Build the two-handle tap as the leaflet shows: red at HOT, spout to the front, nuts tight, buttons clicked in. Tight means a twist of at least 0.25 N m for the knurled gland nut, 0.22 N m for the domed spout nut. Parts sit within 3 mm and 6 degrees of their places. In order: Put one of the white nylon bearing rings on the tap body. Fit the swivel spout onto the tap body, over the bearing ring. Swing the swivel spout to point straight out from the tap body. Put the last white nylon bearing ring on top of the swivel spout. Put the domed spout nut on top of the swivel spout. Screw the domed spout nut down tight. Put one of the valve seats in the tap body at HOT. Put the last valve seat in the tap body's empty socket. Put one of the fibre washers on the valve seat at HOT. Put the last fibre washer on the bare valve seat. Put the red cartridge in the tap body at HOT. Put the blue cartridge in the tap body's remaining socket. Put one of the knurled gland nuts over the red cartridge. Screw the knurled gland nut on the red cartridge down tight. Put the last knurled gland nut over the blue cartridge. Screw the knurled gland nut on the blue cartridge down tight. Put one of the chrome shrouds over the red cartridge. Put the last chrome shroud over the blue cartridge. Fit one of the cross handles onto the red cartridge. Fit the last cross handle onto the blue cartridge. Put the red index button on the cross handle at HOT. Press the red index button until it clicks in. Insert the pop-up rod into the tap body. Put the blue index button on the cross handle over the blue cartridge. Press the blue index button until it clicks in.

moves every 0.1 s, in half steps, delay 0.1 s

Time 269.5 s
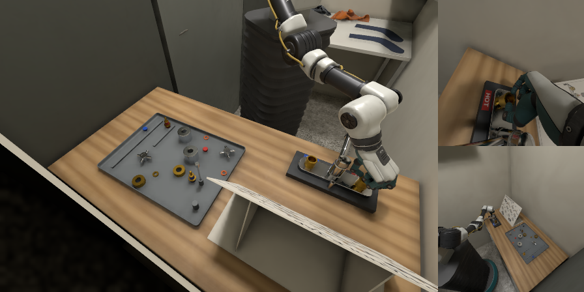C550 R602628327500600500563500422014t517526607i517565608m506544568r490541560l478540555e566572421

Rt500500499m500500504r500500503l500500502
hold
Rt500501500r500500502l501500502
R501490502m500500501r500500502
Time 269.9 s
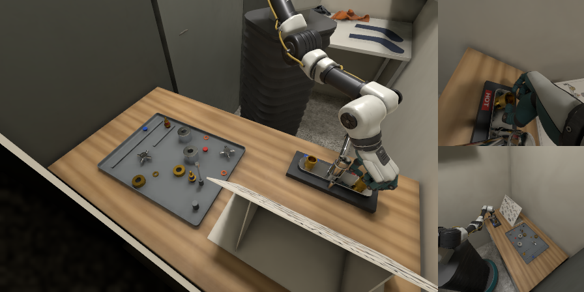C550 R602628327500600500563500422017t517524606i517569608m506544573r490541564l478540558e566572421

R501478502
R501472502r500499501l500499501
R501474504
R501482504
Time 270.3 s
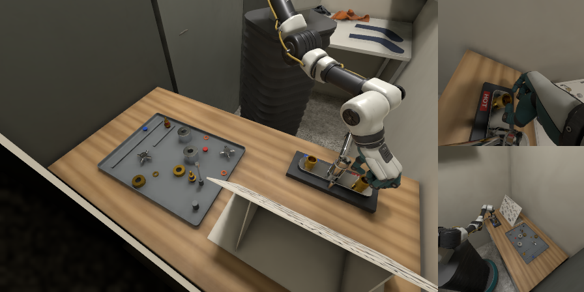C550 R602625327500600500563500422016t517525607i517569608m506544574r490540566l478539559e566572422

R501486502
R501490502
hold
hold
